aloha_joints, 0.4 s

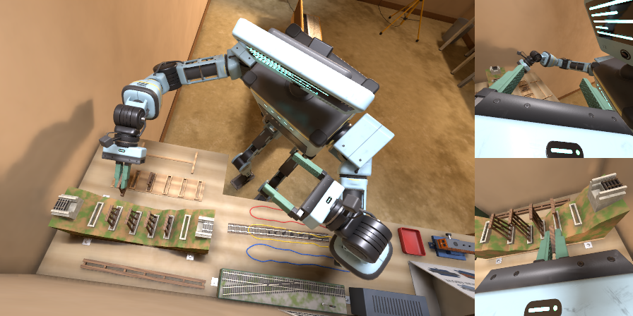R joints 99 40 -54 89 -109 54 0, 706 -168 141, 63 53 -56, 64 -76 -1, 7. L joints 87 40 -5 118 -60 71 -18, 421 163 392, 8 -99 -7, -99 -7 -8, 110. Torso joints 328. Base. Camera 694 196 837, -42 -25 -87, -72 68 15
[1.520, 0.704, -0.085, 2.065, -1.051, 1.246, -0.315, 1.00, 1.732, 0.697, -0.941, 1.556, -1.901, 0.940, 0.007, 0.07, 0.328, 0.000, 0.000, 0.000]

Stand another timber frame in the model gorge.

[1.519, 0.704, -0.084, 2.064, -1.050, 1.247, -0.316, 1.00, 1.872, 0.466, -0.929, 1.048, -1.775, 0.945, -0.317, 0.00, 0.328, 0.000, 0.000, 0.000]
